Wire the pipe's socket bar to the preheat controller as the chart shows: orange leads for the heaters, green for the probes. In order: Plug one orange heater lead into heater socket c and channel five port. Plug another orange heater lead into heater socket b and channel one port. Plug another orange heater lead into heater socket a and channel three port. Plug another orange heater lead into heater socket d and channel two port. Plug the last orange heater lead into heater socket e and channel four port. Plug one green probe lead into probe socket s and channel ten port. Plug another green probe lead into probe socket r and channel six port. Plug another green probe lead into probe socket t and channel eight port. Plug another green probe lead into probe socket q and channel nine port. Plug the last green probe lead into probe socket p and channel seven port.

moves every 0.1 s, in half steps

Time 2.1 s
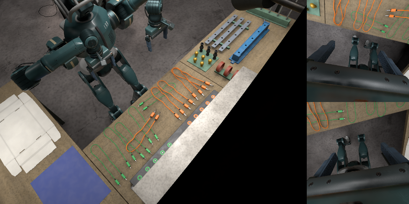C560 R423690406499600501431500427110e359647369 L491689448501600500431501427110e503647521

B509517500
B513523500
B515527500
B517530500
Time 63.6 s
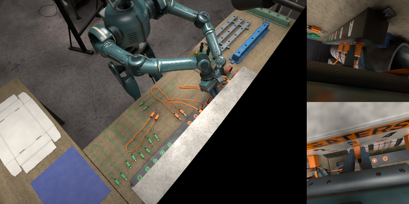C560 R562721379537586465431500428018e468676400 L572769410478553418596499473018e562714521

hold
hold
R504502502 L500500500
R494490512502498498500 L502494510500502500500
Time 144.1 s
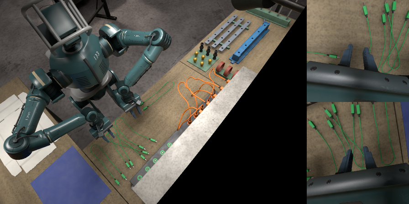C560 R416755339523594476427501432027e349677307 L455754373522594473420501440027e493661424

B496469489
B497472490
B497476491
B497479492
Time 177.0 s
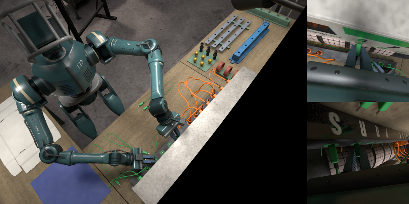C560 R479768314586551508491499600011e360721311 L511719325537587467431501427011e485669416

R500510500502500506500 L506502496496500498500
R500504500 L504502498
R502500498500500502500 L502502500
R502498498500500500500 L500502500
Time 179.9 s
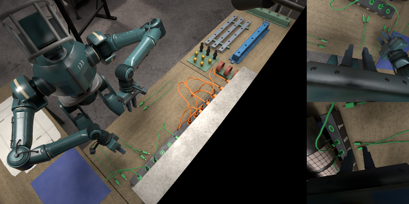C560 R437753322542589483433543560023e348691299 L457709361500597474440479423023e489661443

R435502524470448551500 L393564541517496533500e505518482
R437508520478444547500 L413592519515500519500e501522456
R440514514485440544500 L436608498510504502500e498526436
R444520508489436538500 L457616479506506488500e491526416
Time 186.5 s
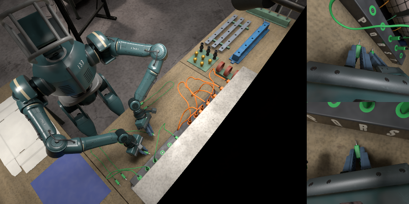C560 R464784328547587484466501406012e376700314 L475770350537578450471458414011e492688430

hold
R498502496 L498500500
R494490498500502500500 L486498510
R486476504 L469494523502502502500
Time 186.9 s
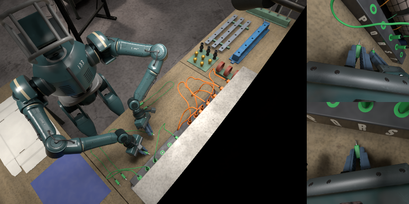C560 R464783328547587484466501406011e376699313 L474770351536578450471458414011e492688431

R469460517506504498500 L445486544508504508500
R447456530514508498500 L426474562516506515500
R425460532532516499500e433472456 L414460571527510527500e503446518
R411466527550524500500 L410444575537516539500e501432530
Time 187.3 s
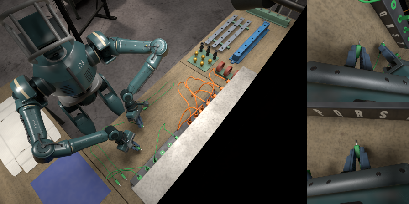C560 R451774333547588493458515411011e367694307 L457763364522589460471466410011e492683434

R420470513562532500500 L418426567539520545500e504454552
R434472502566536502500 L426412558536522549500e506484560
R446474492568538506500 L439394542528524547500
R454474487566538508500 L451384522517522539500
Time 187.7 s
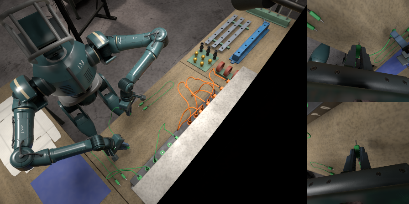C560 R438768333546586522437549440011e347694299 L443744375487597480466476409011e493676445

R461476481566542510500 L468376501503518526500
R467476477564544514500 L483374481494516514500
R475480473562546516500 L505380456484512501500e488456496
R483482471558548516500 L522394435480510489500
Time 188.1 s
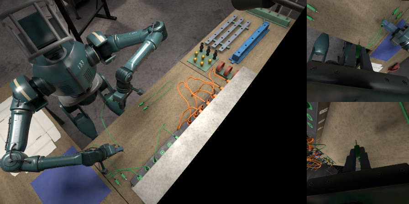C560 R432764329547578541421558482011e334699298 L441722371477595478460470413011e492669448

R491486466555554518500 L541410415479508481500
R499488462551556518500 L553428404479508475500
R507492458550558516500 L565450396481508473500e484472447
R515494456546560515500 L572466392483506469500e482476441
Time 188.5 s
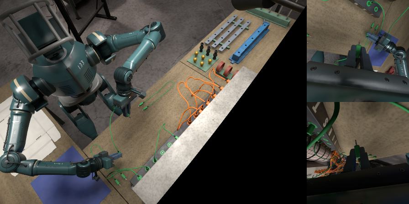C560 R432761320558566548419541542011e328702298 L453706349493593464448466422011e489662438

R526498453544562513500 L576480390485506467500e480482435
R534500449542564509500 L576490392489506468500e478490431
R542504445544564505500 L577504394493504468500e474496427
R552504438544564501500 L580516393495504464500e471504421
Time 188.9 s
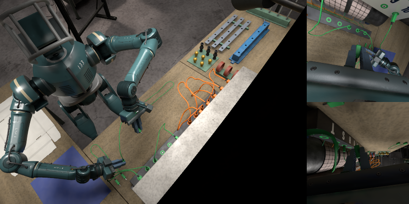C560 R440761309573557537446516583011e328704298 L469704328512590459438475426011e484659424

R562506434538552499500 L577530396499504464500e465508417
R572506432530540497500 L573544404503504464500
R566506440518522499500 L560554426507504468500
R554502450506510498500 L548558446509502474500
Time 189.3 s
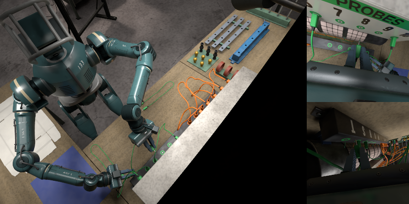C560 R453763296582550529468499595011e338710301 L483713310532587462432493427011e477662407

R539500465 L533550465507502482500
R527500477 L519538481506500488500
R514498488 L508524492504500492500
R504498496
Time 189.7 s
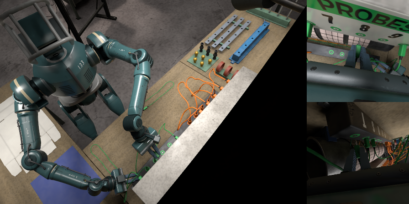C560 R458763292582550528468499595011e346712303 L487719306538585465431501427011e473666400

hold
hold
hold
hold
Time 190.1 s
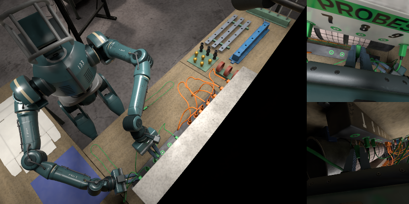C560 R458763292582550528468500595011e346712303 L487719306539585465431501427011e473666400

R500500500
hold
hold
R500506500502500502500 L506500496500500502500
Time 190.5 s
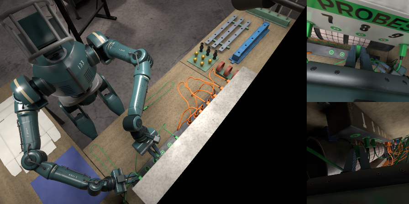C560 R458763292582550528468500595011e346712303 L487719306538585465431501427011e473666400

R502510502502500504500 L510500490502500502500
R502514502 L512500488
R500514500 L510502488
R498520500 L512500486
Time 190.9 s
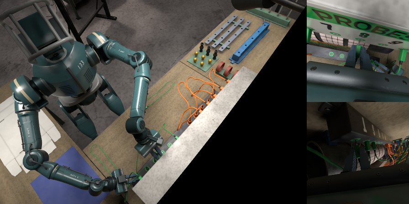C560 R458765292581551528468498595011e347713303 L489719304538586466431501427011e472668398

R500526500 L517500483
R500534500498500504500 L527500475498500498500
R500546500498500508500 L535500467494500496500
R500552500 L533500471
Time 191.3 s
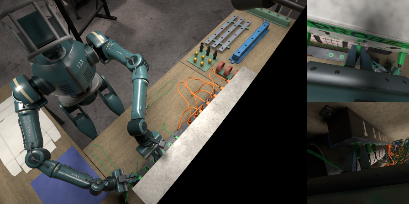C560 R458767292582551527469500595011e349715304 L491719303537587467431502427011e469670394

R498560500500500510500
R498560500
hold
hold
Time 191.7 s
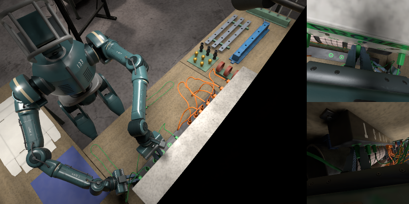C560 R458768292582550527469500595011e349716305 L491719302536587467431501427011e469670394

R500550500
R500536500500498508500 L521500483
R500520500500498506500 L512500490494500496500
R500510500502500504500 L506500494
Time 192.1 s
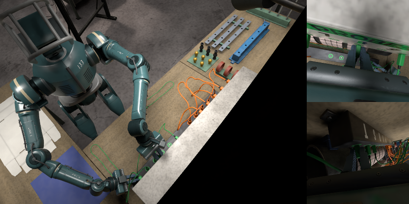C560 R458769292581551528468499595011e349716305 L491719302537586466431501427011e470670395

R500504498 L504500498
R500500498500500502500 L502500500498500498500
R500498498 L500500500
R500496498 L500500500500500500500
hold
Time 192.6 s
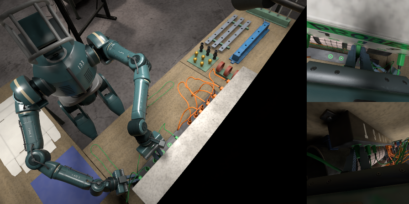C560 R458769292581551528468499595011e348715304 L491719302538586465431501427011e470669396

hold
R500502500 L504500498
R500508500500500502512 L506500496500500500512
hold
R500508500 L504502496
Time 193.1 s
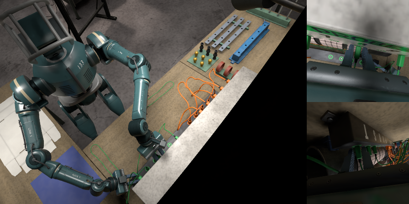C560 R458769292581552528468499595020e349715304 L492719302538586466431501427021e470669396

hold
R498502500 L498500500
R492492498e488488494 L488488510
R480480495498498498500e476480487 L473474523500500502500
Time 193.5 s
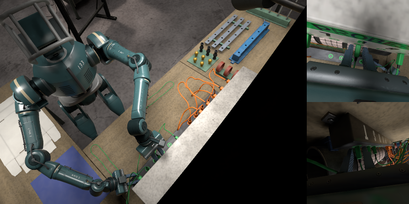C560 R457769291581552528468499595023e348714304 L490718303538586466431501427023e470668396

R464470495494494500500e463474483 L451460542500500506500
R450470496488488502500 L428458556502498510500
R434470500478478505500 L410464567504498514500
R422468505468466507500 L398472573503498518500
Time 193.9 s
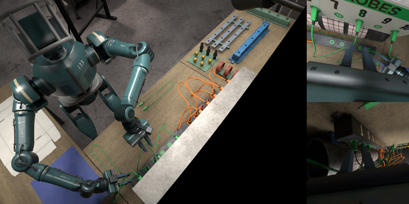C560 R446762291576557530457509590023e339708300 L475710314531589466432496427023e475660405

R420470511460458507500 L391482577503498522500
R423474518458452507500 L387490578505498526500e513478536
R427482520458450507500 L385496576507498528500e509484528
R429486518460448505500 L384500574509496532500e507490522
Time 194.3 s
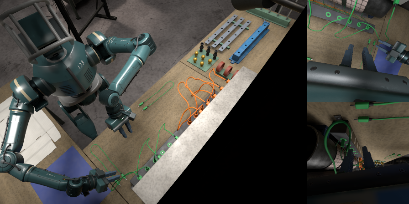C560 R430757294563569535430531564023e327699298 L451708330515594469435486425023e477656413

R433488516462448505500 L382508570511494536500
R435490516462446505500 L376518566513494538500
R437492516462446503500 L378538552515496539500
R438498514462448503500e472474501 L387560536517498533500
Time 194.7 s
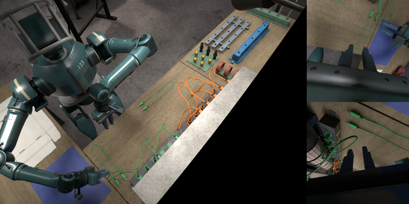C560 R416755297548580535412543522023e320695297 L427713341492597477443476421023e479658413

R438500510462448503500 L409586515515500519500
R438502508460450505500 L430604496512504504500
R438506506458452505500 L451616476506506490500e458536429
R438510500456454505500 L465616463501508482500e442528424
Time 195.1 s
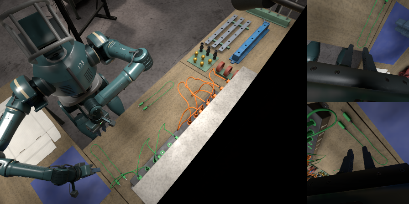C560 R403756298535590524411541478023e312690298 L413735339491598484441482422023e473666400

R440516494452458506500 L476614451495510472500e432530424
R440522488448462506500 L482612441491510466500
R449526482446468504500 L496602426487508462500
R455530475444474504500 L513594412483508457500
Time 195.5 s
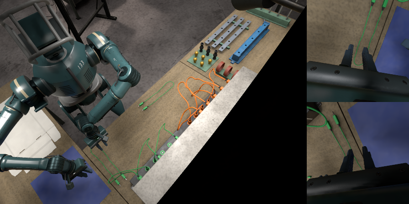C560 R391760295529596497421522443023e304688301 L411758326514597479433494426023e458673384

R471532469446480502500 L535578405481508461500
R487534464450486500500 L553560402481506467500e453562470
R503530464460492497500 L563540412483504475500e484574487
R515526468472496495500e514512494 L562530426487502484500e494566496
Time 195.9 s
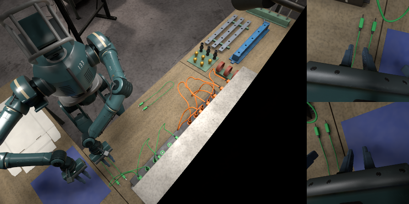C560 R390767288532590469427503432023e301691302 L422769308533588467429501430023e447686377

R519518477484498495500 L552518446492500490500
R517510483490500496500 L537510463494500494500
R508508492 L521506481
hold
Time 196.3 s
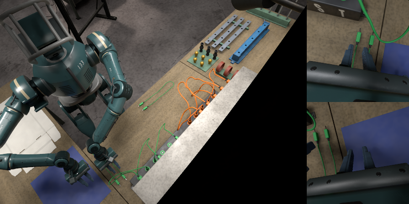C560 R392769286534587464427500432023e304692301 L428771301536586465429501430023e446691377

hold
hold
L510508490
L521516479e498528502
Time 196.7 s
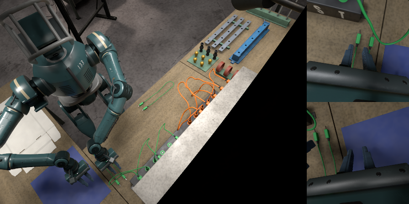C560 R392769286534587464427500432023e304692301 L430772300537586464429501430023e445692377

L529530473e494546502
L531538473500498500500e488550502
L523540479e482542499
L512534486e482528499
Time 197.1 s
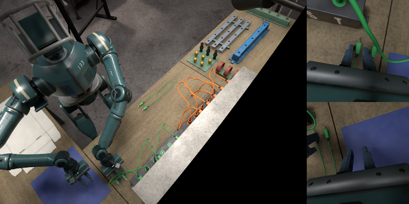C560 R392769286534587464427500432023e304693301 L435780295537586465429501429023e443701377

L504524492
L504516496498500500477
L500510498
hold
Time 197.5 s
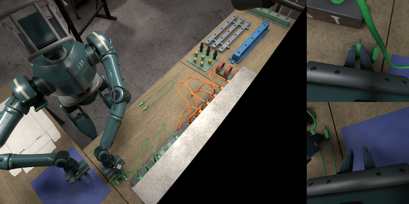C560 R392769286534587464427500432023e304692301 L435783294537586464429501429012e441704377

hold
L498498500
L494484506
L490468514500502502500
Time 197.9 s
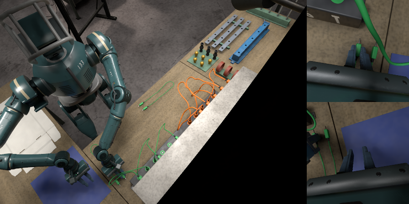C560 R392769286534587464427500432023e304692301 L434781295537586464429501429011e442703377

R508500508 L481456533494506510500
R517500519 L474454553487510520500
R535502533 L480458561479516527500
R556506552500498500500 L496466560473522537500
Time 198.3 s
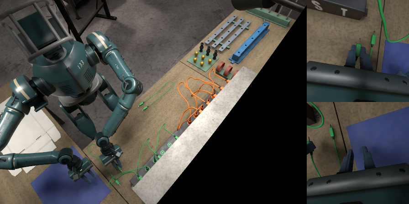C560 R397770290534587464427500432023e308693300 L430772305520585452424483437011e458693383

R572510560 L508478550471524539500
R576510553500498500500 L513486534475518531500
R565510532 L507494518485510520500
R546508511 L504498506494504508500
